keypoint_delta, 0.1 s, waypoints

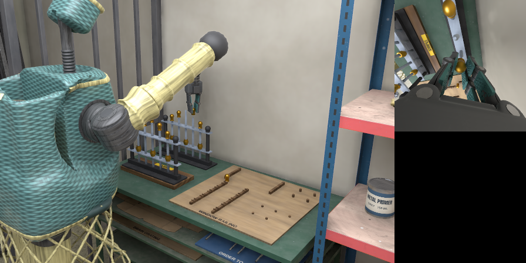R -18 616 2107, -1 100 -1, 94 1 35, 20. Base. Camera 915, 0 33 94, 100 0 0

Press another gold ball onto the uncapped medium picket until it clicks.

R498499504518501507481501493 B500500500
